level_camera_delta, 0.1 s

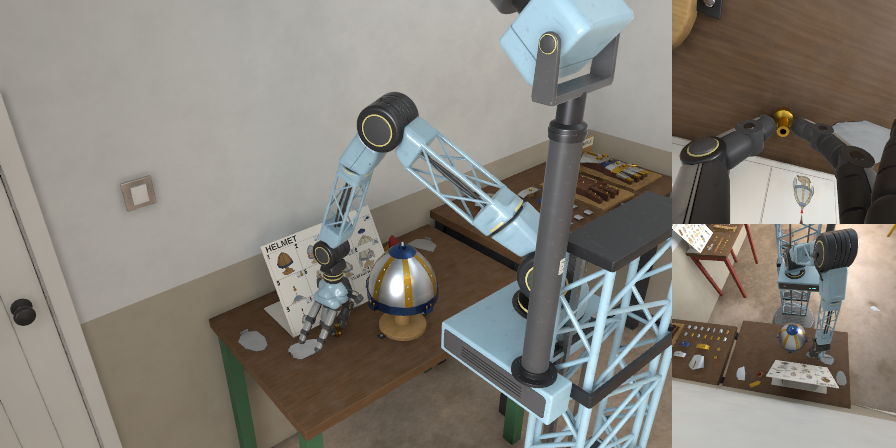R -66 1163 1437, 0 100 0, -64 0 -77, 17, tips 0 -22 176, 30 121 160, 0 19 178, -30 124 157. Base. Camera 1200, -3 49 87, 100 6 0

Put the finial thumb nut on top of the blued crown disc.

R500500500500500500491t500505500i500504496m500495500r500500500
